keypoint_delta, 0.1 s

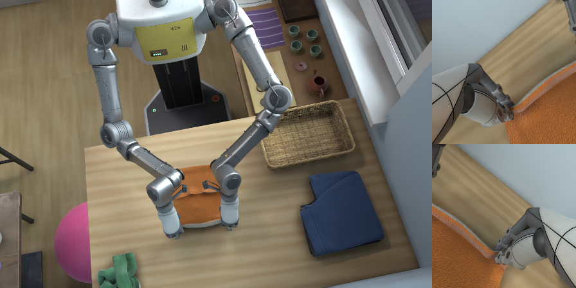R -204 1497 257, 2 100 0, 24 0 -97, 0, tips 17 42 136, 26 59 137, 7 58 137, -12 52 131. L -15 1498 288, -2 100 0, -8 0 100, 1, tips 17 -41 135, 26 -57 137, 6 -60 137, -11 -52 131. Base. Camera 1534, -3 92 38, 100 4 0

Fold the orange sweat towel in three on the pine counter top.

R498484511500500495498500504t502521493i497485494m499492495r500501500 L498484511500500497499500506t502480493i497513495m500507496r500500500 B500500500
